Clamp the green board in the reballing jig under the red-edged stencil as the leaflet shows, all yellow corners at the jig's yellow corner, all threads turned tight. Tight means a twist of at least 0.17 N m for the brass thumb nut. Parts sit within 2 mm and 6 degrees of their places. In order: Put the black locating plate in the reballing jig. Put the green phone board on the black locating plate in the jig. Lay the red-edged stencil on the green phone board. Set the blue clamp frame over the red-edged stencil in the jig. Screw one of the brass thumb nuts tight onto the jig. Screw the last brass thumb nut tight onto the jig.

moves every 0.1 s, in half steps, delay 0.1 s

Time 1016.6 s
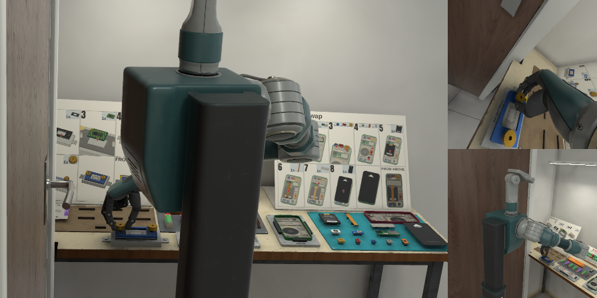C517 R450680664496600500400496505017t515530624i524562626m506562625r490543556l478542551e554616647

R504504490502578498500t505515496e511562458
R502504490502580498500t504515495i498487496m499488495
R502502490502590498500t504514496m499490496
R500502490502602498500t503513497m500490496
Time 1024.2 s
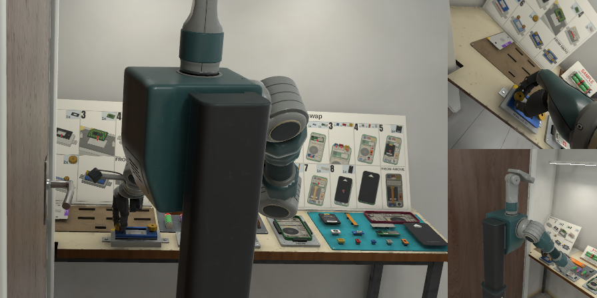C517 R451681664499600503485497599015t517531624i525563626m506559625r490543556l478542551e538642630

R496498494502580498500t503521493m500491496
R496498494502560498500
R496498494500528498500
hold
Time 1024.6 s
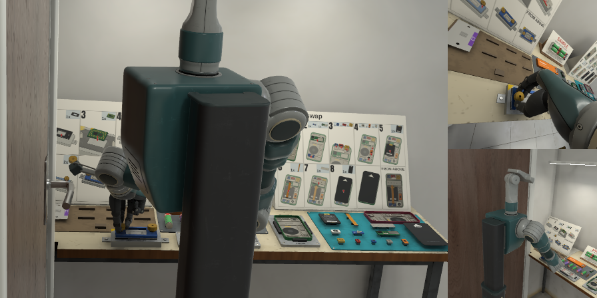C517 R451681664501600503527497596015t517531624i525563626m506559625r490543556l478542551e526646625

hold
Rt502515495i497488496m500494497
Rt500504499i499496499m500498499
R496498496500498500500t500499500i500501500m500501500
R496500496500490500500t500499500i500501500m500501500
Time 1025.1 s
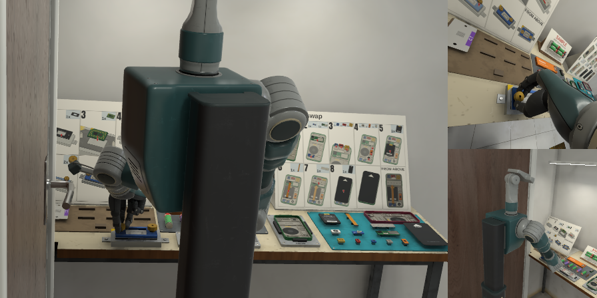C517 R451681664501600503527497596018t516529624i525564626m506560625r490543556l478542551e525646625

R498500496500452500500t500498500i500502500m500501500e549486523
R498500496500412500500t500498500i500502500m500502500
R500500496500394500500t500494500i500506499m500507499r500499502l500499501
R498500494498390502500t499495500m500510499r500498504l500498504e601446540
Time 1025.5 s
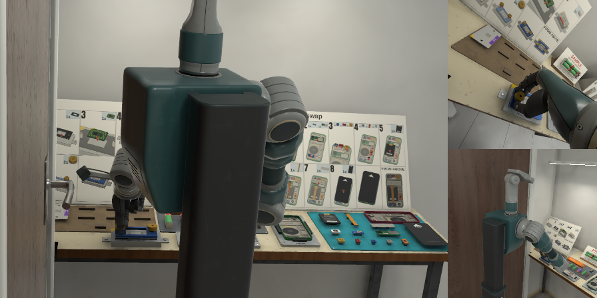C517 R450681664500600503473497596024t517527624i525568626m506564625r490543556l478542551e540642631

R500498494498390502500i499503499m500509499r501497505l501498506
R502498496498392502500t498497500r500499506l500500504
R500500498498402502500t499499500m500500501l501500502
R500500500498412502500r500501503l500500502
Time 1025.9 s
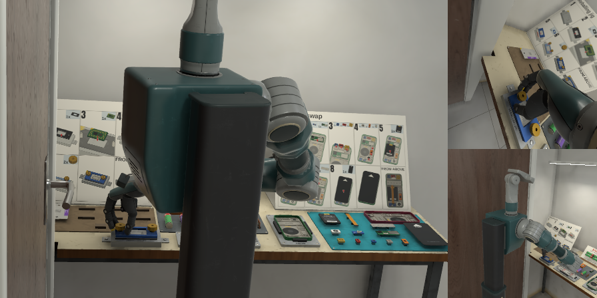C517 R450681663498600502413498549034t515523624i524571625m506573625r490540563l478540556e555628640

R500500500500418502500r500500502
R502498502500422502500m500499500r500500502l500500502e491442538
R500498502498424500500
R498496502498442502500r500500501e474476521
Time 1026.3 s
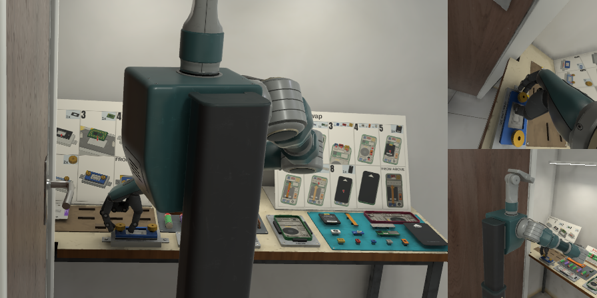C517 R451681663497600500400498492033t515523624i524571625m506571625r490541565l478540558e553616647

R498498498498472502500l501500501
R500500498500492500500
Rl500499501
hold
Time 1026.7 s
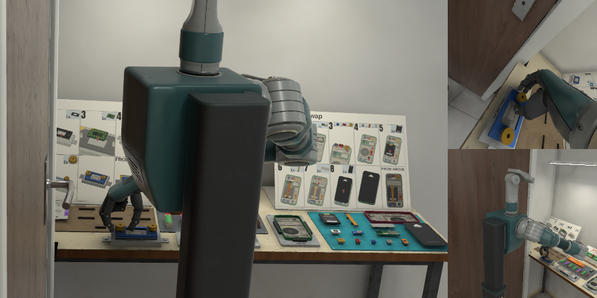C517 R450681663497600499402496480033t515523624i524571625m506571625r490541566l478539560e552615649

hold
hold
Rl501500500
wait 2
R498494498t500504500i500496500m500495500
R498492498
Rt500504500i500496500m500495500
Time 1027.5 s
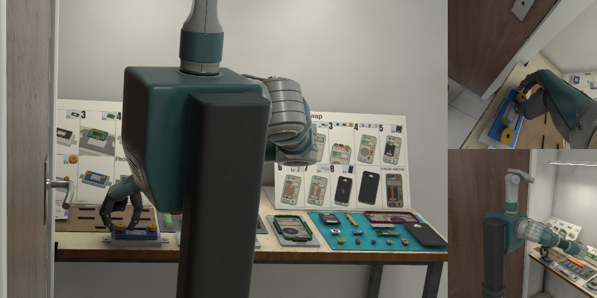C517 R450680664497600499402497480027t515525624i524568625m506567625r490541566l479539560e551615649

R500498498t500503500i500496500m500495500
Rt500503500i500496500m500495500
Rt500503500i500496500m500500499
Rt500503500i500496500
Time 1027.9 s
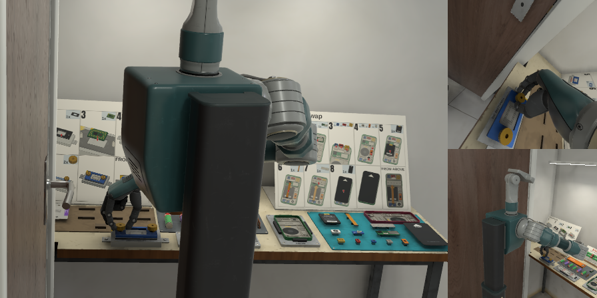C517 R450680664497600499402496480021t515529624i524563625m506565626r490541566l479539560e551615649

Rt500504500i500496500
Rt500503499i500498499m500496499
R498500498500502500500t501512497i499494498m500491498r500500498l500500498
R498500498500520500500t502520493i498490496m500487496r500500497
R500500496500538500500t502518494m500490496l501500497
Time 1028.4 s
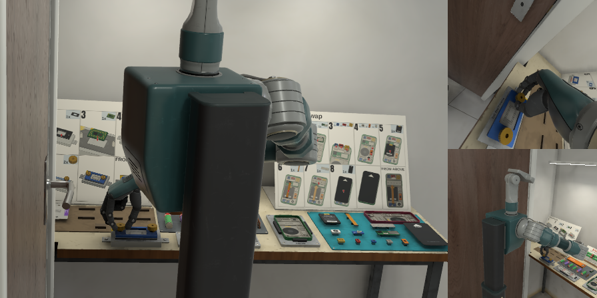C517 R450680664497600499402497482017t515531624i524562625m506564625r490541565l479539559e552615649

R500498496502546500500t501515495i499493498m500493497r500500497
R500498496502548498500t502515495m500492497r500500497l501501497
R500498496500548500500t503517494i498491497m500490496
R500500496500548500500t502514495i498492497m499490496r500500497l500500498
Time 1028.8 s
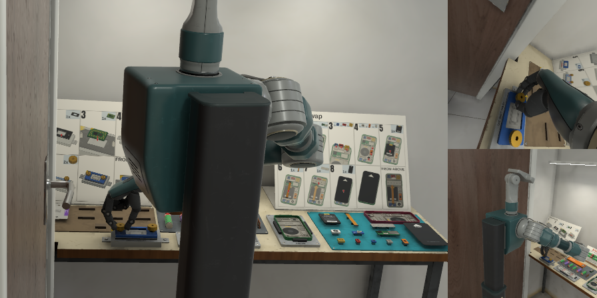C517 R450680664497600501401497516017t515532624i524562625m506565625r490540561l479540555e556617646

R500498496500548500500t503516495i498491497m499489496l500500498
R500498498502548498500t503518493i498489496m499488495r500501497l500500498
R500498498502550498500t503520493l500501498
R500498498502550500500m500488495
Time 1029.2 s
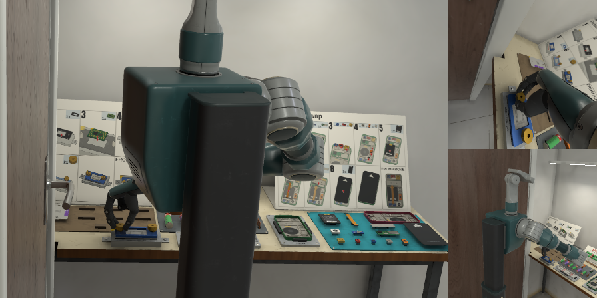C517 R450680664497600501413497549016t515532623i524562625m506565625r490541558l479540553e555625642

R500498498502548500500r499501498l500501499e480530484
R500498498500548498500
R500498498500548498500
R500498498500546498500
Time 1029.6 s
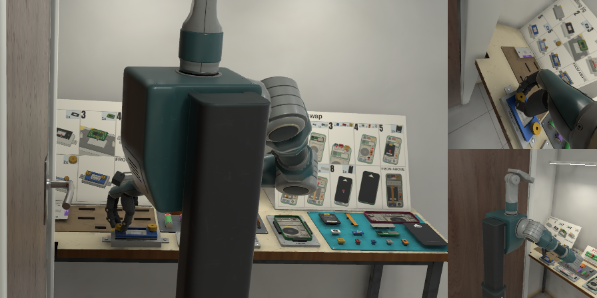C517 R450680664497600502436497577016t516532624i524562625m506564625r490542556l478541552e550631638

R502498498502530498500
R502498498
hold
hold
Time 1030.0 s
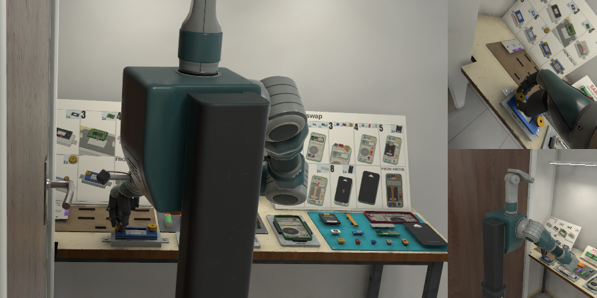C517 R450680664498600503451496587016t516532624i524562625m506564625r490542556l478541551e547634637

Rt501510497i499494498m500494498r500501500
R502500498500498500500t499500500i500499500m500499500r500500499
Rt500499500i500501500m500501500r500499500
R502500498500490498500t500499500i500502500m500502500r500499500
R500500498500454498500t500498500i499502500
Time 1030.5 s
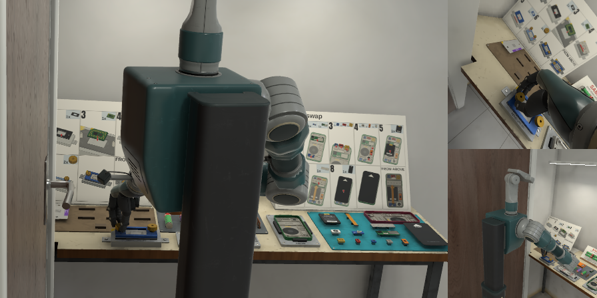C517 R450680664498600503450496586020t516531624i525565626m506566626r490541556l478541551e548634637

R500500498498416498500t500497500i499502500m500502500r500501500e547440535
R502500498498404500500t500494500i499505499m500504499r500499502l500499502
R500498498498408502500i500505499m500504499r500499506l500498505
R498498498498416502500i500504500m500502500r500499505
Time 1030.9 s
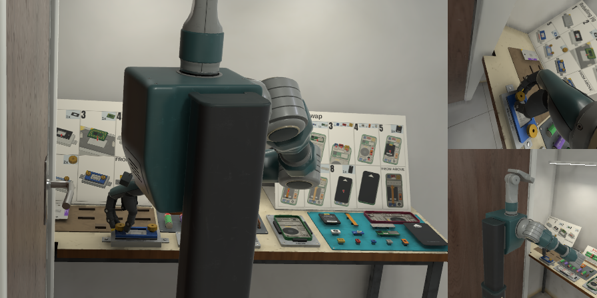C517 R451680664498600502411498546028t516526624i524569625m506570625r490541558l478540553e555621644

R498496500500422502500t499498501i500501501
R498496500500426502500r500500502l501500502
R498496500498426502500r500500502
R498498500498424502500i500499500r500500502l501500502
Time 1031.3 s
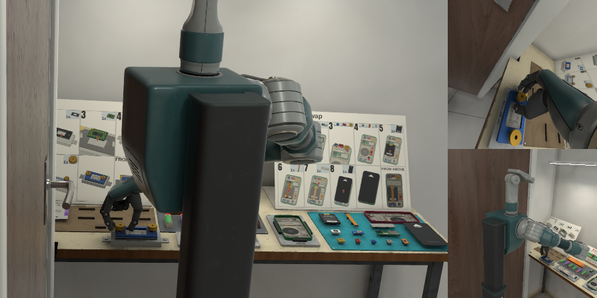C517 R450680664498600500401498490033t515523625i524571626m506571625r490540563l478539557e552613650

R496496498498424502500r500500502
R496496496498446502500r500500502l500500502
Rr500500502
R500500498502496500500
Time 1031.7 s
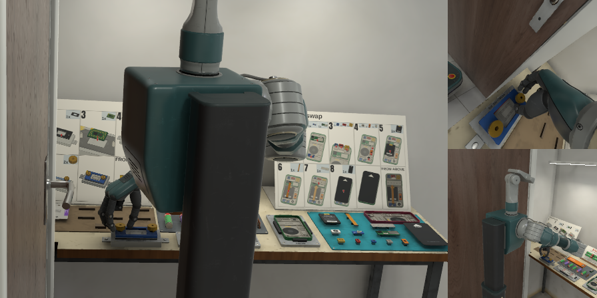C517 R450680664497600498415496448032t515523625i524570626m506571625r490540565l479539559e544614651

hold
hold
R498498498500500500500
hold
hold
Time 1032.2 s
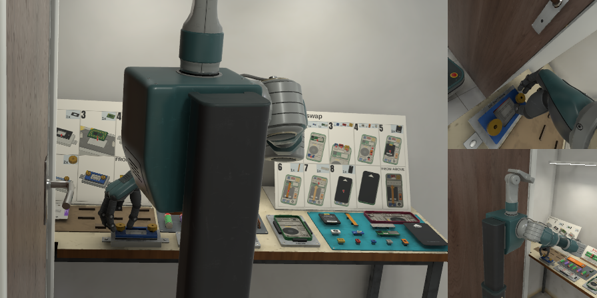C517 R450680664497600498415496447032t515523625i524570626m506571625r490540566l479539560e544614651

Rt500503500i500497500m500498500
R500498498t500506500i500494500m500495500
Rt500506500i500494500m500495500
R498498498t500506500i500494500m500495500
Rt500505500i500494500m500495500
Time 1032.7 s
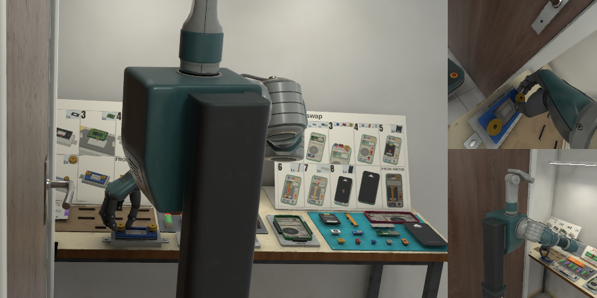C517 R450680664497600498415496448022t515529625i524564626m506566625r490540566l479539560e544614651

Rt500500499i500494500m500495500
Rt500506498i499497499m500498499
Rt501516495i499494497m500495497r500500498l500500498
Rt502526492i498491496m500491496r500500497l501500497
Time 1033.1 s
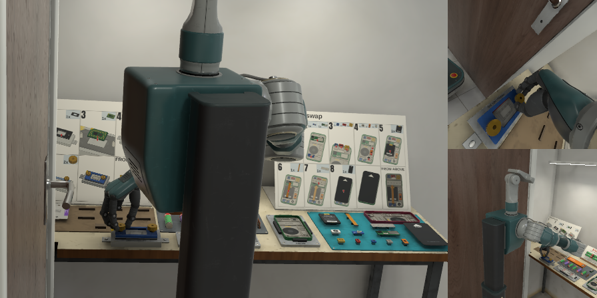C517 R450680664497600498415496447019t515529625i524561626m506563625r490540566l479539560e544614651

R500498498500504500500t503527491i498489496m499490496
R498498496500520500500i498488496m499489496r500500497l501501497
R498498496500536500500m499489495r500500497
R498498496500546500500l500500498
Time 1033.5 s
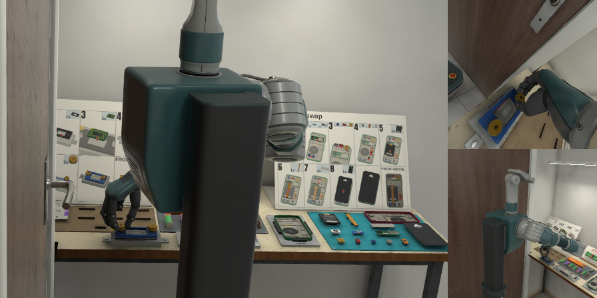C517 R450680664497600498410496456016t514531625i524561625m506563625r490540562l479540556e547614650

R498498496500548500500r500500497l500500498e530486499
R500498496502548500500
R500498498502548500500r500501497l500501498
R500498498500548500500
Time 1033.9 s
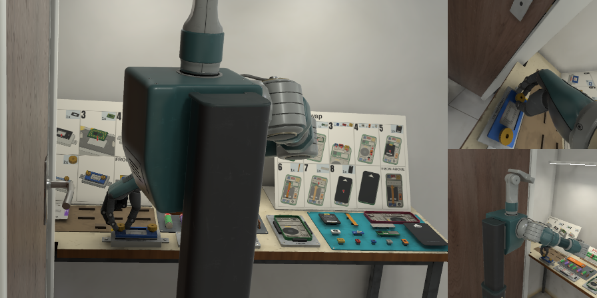C517 R450680664497600500401497490016t513532624i525560625m506564625r490540559l479540554e553611650

R500498498500548500500
R498498498500548500500t507524491m500488495r500501499l500501498
R498498498500548500500
R500498498500550500500
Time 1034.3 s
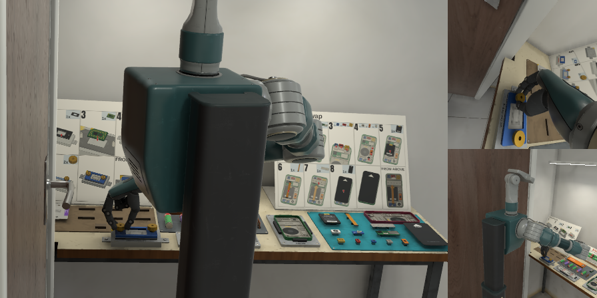C517 R450680664496600501403496525016t512532624i525560625m506564625r490541557l478541552e555615647

R500498498502550498500t508524491r499501499
R500498498502550498500
R500498498502548500500
R500498498502548500500
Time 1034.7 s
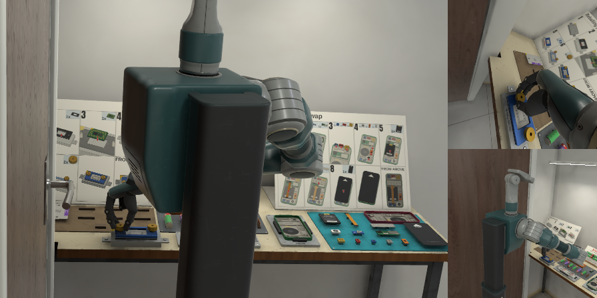C517 R450680663497600502418497557016t512532624i525560625m506565625r490542556l478541551e554624643

R500498502500550498500i497489496m499485494r500501499
R502498502500550498500
R502498502502546498500e472522491
R504500502502530498500m500483493
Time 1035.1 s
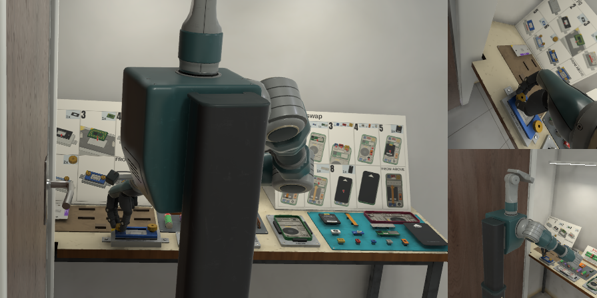C517 R449679663497600502443497582012t518535624i524558625m506567626r490543556l478541551e548630640

Rt500519493m500482492
hold
Rt495514494m498481491
R510500504t496510496i499495498m498485494
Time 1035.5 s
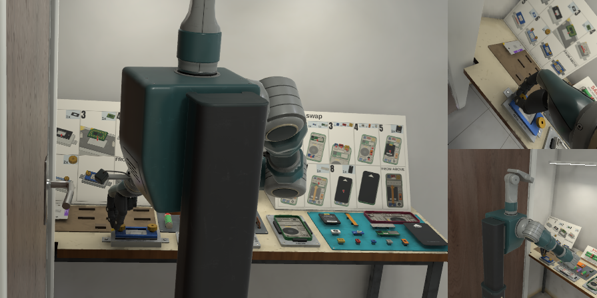C517 R448679663497600503450496587006t522540622i523555624m506566626r490543556l478541551e547631640

R508500506t498503499i500498499m500495498
R506502508t500499500i500501500m501500500
Ri500502500m501502500
R506502506500492498500t499499500i500502500m500502500
R506502506500464498500t498499500i499502500m500503500
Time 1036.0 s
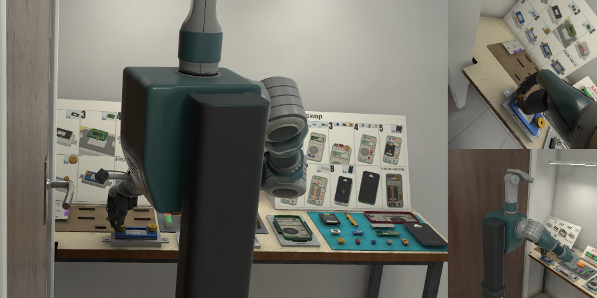C517 R449679664498600503449496586011t524537623i524558624m508568626r490543556l478541551e547631640

R506502504500432498500t496494500i500507500m500505500r500499501l500499501
R506504502500416500500t491488501i500511501m499505500r500499502e543440529
R506502502500414500500t488486501i500513500m499501499r500498506l500499504
R502500500498420502500t488488501i500506501r500499504l501499504
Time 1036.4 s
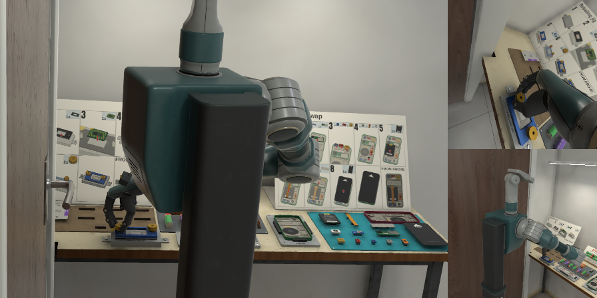C517 R450680664498600502411497546030t518526624i524569625m507572626r490542558l478540552e554620645

R498498496498426502500t496496501r500497504l501499506
R498496498500446502500t500501500m500499500r500498503
R498496500500474502500t503503500r500499503l500500504
Rt502502500
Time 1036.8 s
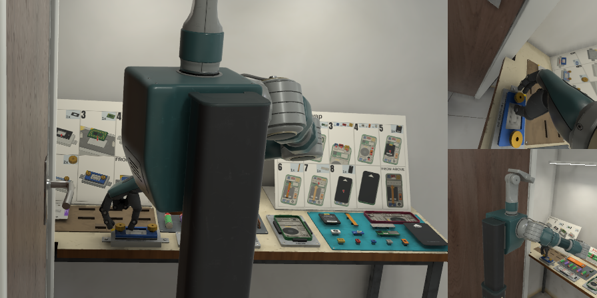C517 R449680664497600501401497510034t514522624i524571625m507571625r490539563l478539558e554612650

Rr500500502
Rr500501502
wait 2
Rt500503500i500496500m500497500
R500498496t500505500i500494500m500495500
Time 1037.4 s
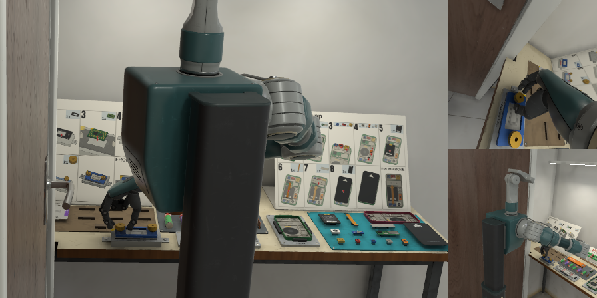C517 R449680664497600500401497509032t515523624i524571626m507570625r490540566l478539560e554612650

Rt500505500
Rt500505500i500494500m500495500
Rt500504500i500494500m500495500
Rt500499500i500494500m500495500
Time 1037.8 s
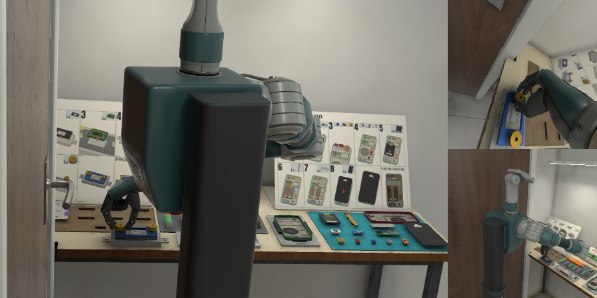C517 R450680664497600500401497509021t515528625i524564626m507564625r490540566l478539560e554611650

Rt500502499i499498499m500499499
Rt501512497i498495498m499496498r500500499l501500499
Rt502522493i498491496m499493496r500500497l501500497
Rt503526491i498488496m499490496
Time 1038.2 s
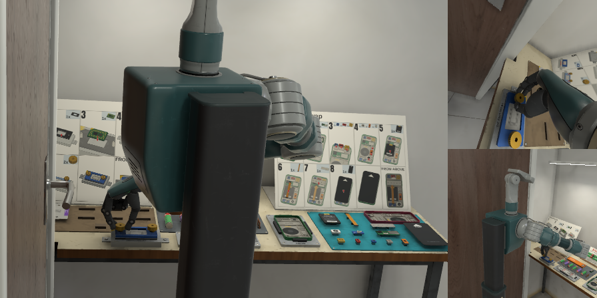C517 R449680664497600500400497509019t515529624i524562626m506563625r490540565l479540559e554611650

Rt502524492i498487496r500500497
Rm500490496r500500497l501500498
Rl501501498
Rr500500497l500500498
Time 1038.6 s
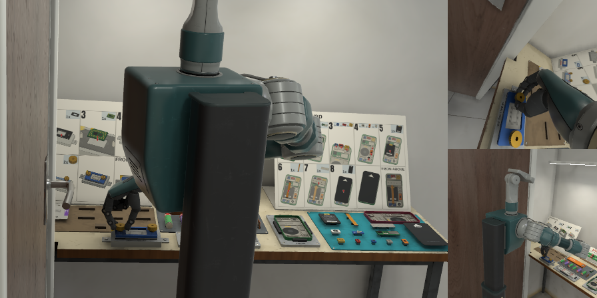C517 R450680664497600500401497509017t515530624i524562626m506562625r490540561l479540556e554611650

Rr500501497l500500498
hold
Rr500501498l500501498
hold
R498498498500504500500
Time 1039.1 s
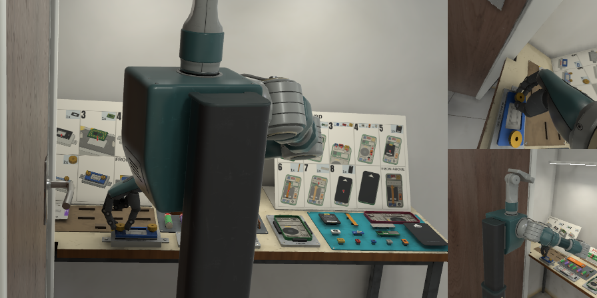C517 R450680664497600500401497509017t515530624i524562626m506562625r490541558l478541553e554611650

R498498498500524500500i498487495r500501498l500501498
R498500496500542500500
R498498496502550500500
R498498498502550498500i497488496r499502499
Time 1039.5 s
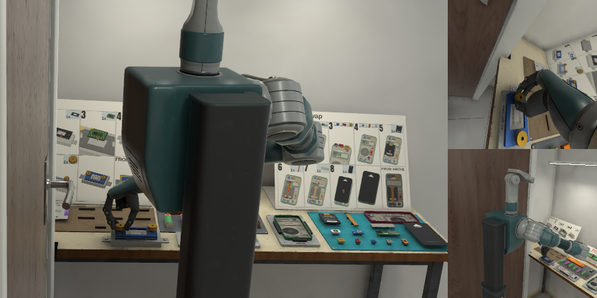C517 R450680664497600501406497534016t512531624i525561625m506562625r490542556l478542551e555616647

R498498498502552500500
R498498500502552500500
R498498500500552500500t509523492e482532486
R498498500500552500500t512523492m499489495
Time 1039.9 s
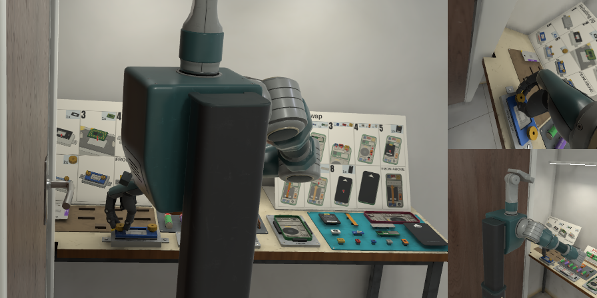C517 R449680664497600502426497567015t508531623i524559625m506563625r490543555l478542551e552624643

R500498500502552500500
R500498498502548498500t514523492m500490496
R496498494500528498500t513523492i497487495m500494498
R494498494500510500500
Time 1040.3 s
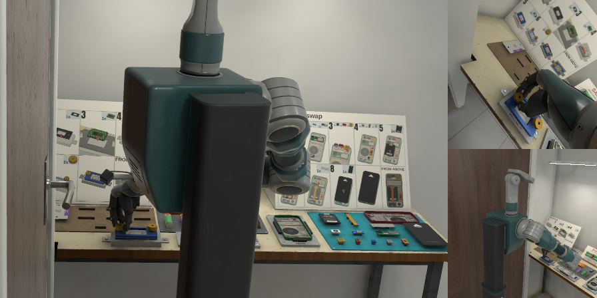C517 R450680665498600503450496587013t509532623i524561626m506558623r490543555l478542551e547630640

R494498492t514523492m500497499
hold
Rt510516495i498489496m500499499
Rt503505499i499497499m500499500
Rt500499500i500501500m499500500
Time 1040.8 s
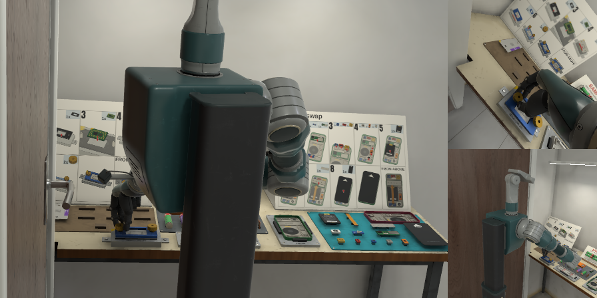C517 R450680665498600503452496587013t509532623i524562626m506557623r490543555l478542551e547630640

Rt500499500i500501500m500501500
R494496492t501498500i500502500m500502500
R494492492t502498500i500502500m500503500
R496486492t503495500i500506500m500507500r500499502l500499501
